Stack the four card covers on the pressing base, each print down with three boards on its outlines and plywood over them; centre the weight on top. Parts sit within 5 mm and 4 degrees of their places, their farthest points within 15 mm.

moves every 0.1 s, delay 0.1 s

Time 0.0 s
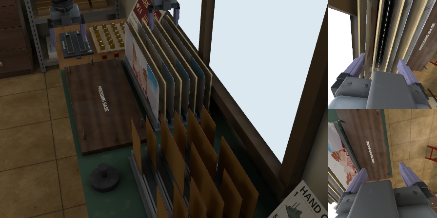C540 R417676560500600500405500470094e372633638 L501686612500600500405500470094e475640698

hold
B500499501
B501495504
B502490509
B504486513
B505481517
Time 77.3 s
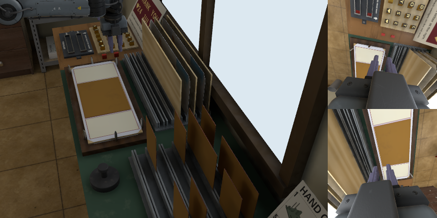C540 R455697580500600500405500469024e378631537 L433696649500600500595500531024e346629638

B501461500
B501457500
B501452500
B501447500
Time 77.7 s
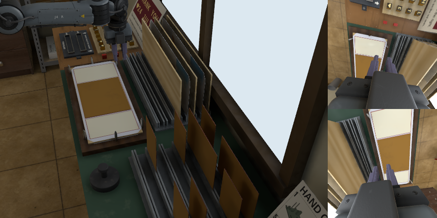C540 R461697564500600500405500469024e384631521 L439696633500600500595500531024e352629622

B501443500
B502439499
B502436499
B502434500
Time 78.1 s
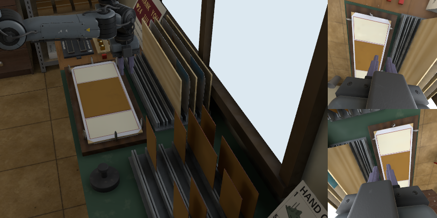C540 R469697540500600500405500469024e392631497 L447696609500600500595500531024e360629598

B502432500
B502430500
B502429500
B502429500
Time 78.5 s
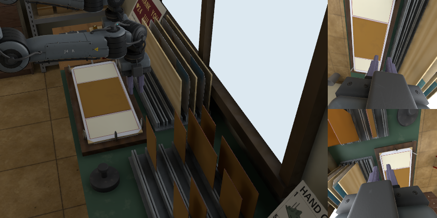C540 R480697511500600500405500469024e402631468 L458696580500600500595500531024e370629569

B502429500
B502429500
B501430500
B501432500
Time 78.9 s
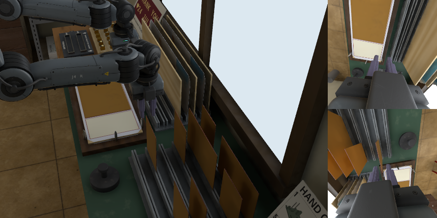C540 R490697481500600500405500469024e413631438 L468696550500600500595500531024e381629539

B502435499
B502438499
B502441500
B501444500
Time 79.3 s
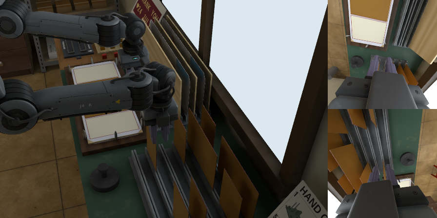C540 R500696453500600500405500470024e423631410 L478696522500600500595500531024e391629511

B501449500
B501453500
B502458500
B501464500
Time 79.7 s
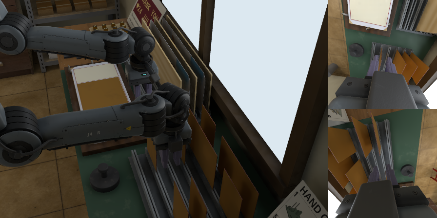C540 R507697431500600500405500469024e430631388 L486696500500600500595500531024e398629489

B501470500
B501475500
B500481500
B500487500
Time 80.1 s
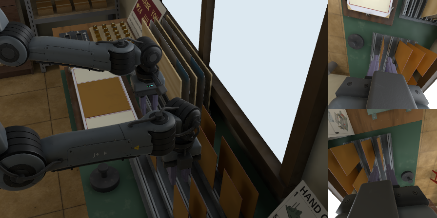C540 R512697417500600500405500469024e435631375 L490697487500600500595500531024e403629476

B500493500
hold
hold
hold
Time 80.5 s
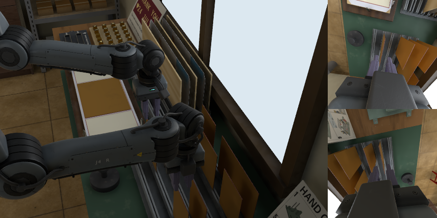C540 R513696414500600500405500469024e436631371 L492696483500600500595500531024e404629472

hold
hold
R500506499 L500506500
R501512499 L500512499
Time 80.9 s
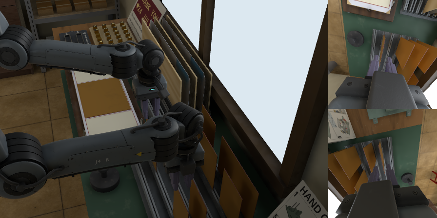C540 R513697414500600500405500469024e436631371 L491697483500600500595500531024e404629473

R501519498 L501520497
R501525497 L501525497
R501525497 L500525498
R500522499 L500522499
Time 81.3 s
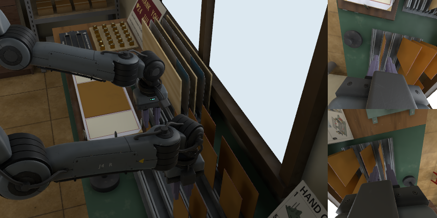C540 R514706413499600500405499470024e438630370 L492706482500600500595500531024e406628471

R500518501 L501517500
R500514500 L500514500
R500507500 L500508500
R500502500
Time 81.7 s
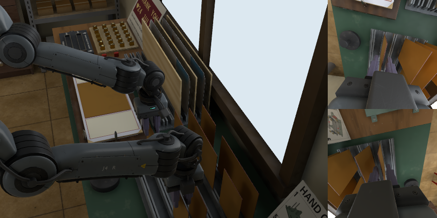C540 R514713413499600500405500470024e441629370 L492714482500600500595500531024e409626470

hold
R500500500500500500476 L500500500500500500476
L499500500
hold
hold
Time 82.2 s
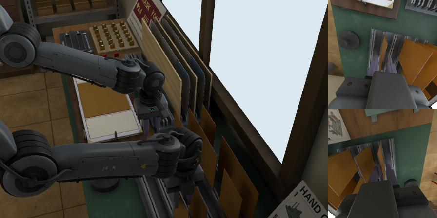C540 R514714413500600500405500470024e441628370 L492714482500600500595500531024e410626470

hold
hold
hold
hold
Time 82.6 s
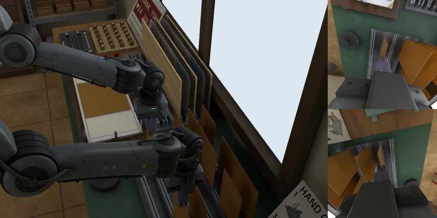C540 R514713413500600500405500470001e441628370 L492713482500600500595500531001e409626470

R500499500 L500499500
R500493500 L500493500
R500485500 L500485500
R500477500 L501476500
R500472500500500499500 L500472501500500499500
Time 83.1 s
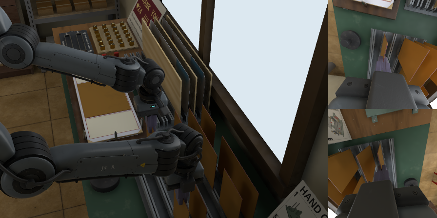C540 R514710413500600500405500469001e440629370 L492710482500600500595500531001e408627470

R498479499501500497500 L496479502501500497500
R493490496502500494500 L490489503502500494500
R486496493503500490500 L482497505503500490500
R482498491504500487500 L477499506504500486500
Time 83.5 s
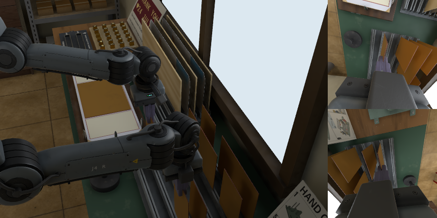C540 R513701412505600502405505470001e433633368 L490701483505600501595495530001e401631470

R479499490504500485500e466512456 L474499507505500485500
R479498490505500483500 L473499507506500484500
R479498490505500483500 L474498508506500483500e442509486
R478498490505500484500 L472498508505500483500e444503483
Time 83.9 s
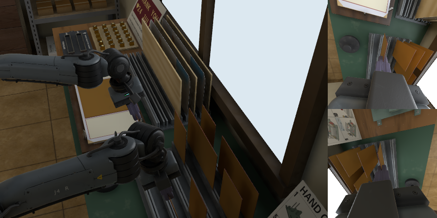C540 R504700408528596508409529471001e418638349 L479700486527596509591471529001e377639466

R479498491506500485500 L474497508505500484500
R482497491505500486500 L477497507505500486500
R486498493503500489500 L483498505503499489500
R491498496502500492500 L490498504502499493500
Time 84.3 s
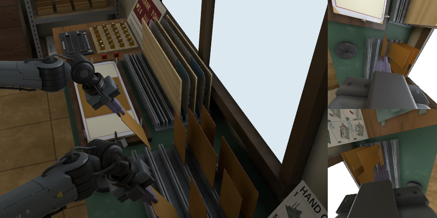C540 R495699404549586516418551474001e413634326 L467699489549586516582448526001e354639459

L496499502501500497500
hold
hold
hold
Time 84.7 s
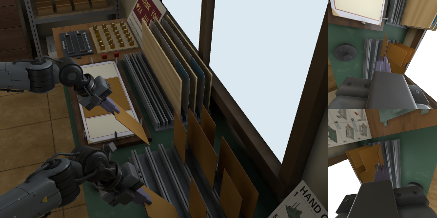C540 R492698403555582517422557475001e412632321 L465698490555582517578443525001e349638456

hold
hold
B500502500
B500508500
B499516500
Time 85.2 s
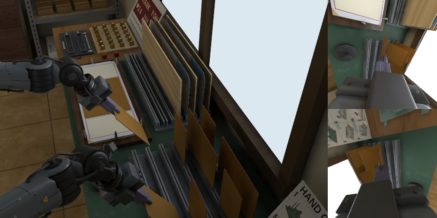C540 R492698403555582517422557475001e412632322 L465699490554582517578443525001e349638457

B499524500
B499531500
B499538499
B498545499
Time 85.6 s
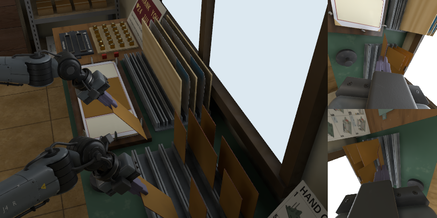C540 R489698412555582517422557475001e409632331 L461699499554582517578443525001e346638466

B498551499
B498556500
B498560500
B498564499
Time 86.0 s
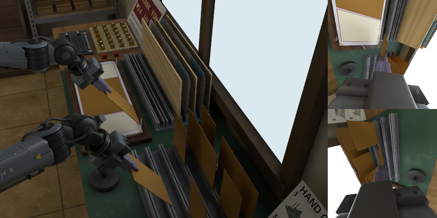C540 R482698433555582517422557475001e401632352 L454699520554582517578443525001e338638487

B497567499
B497568499
B498569499
R500500500 B498569499
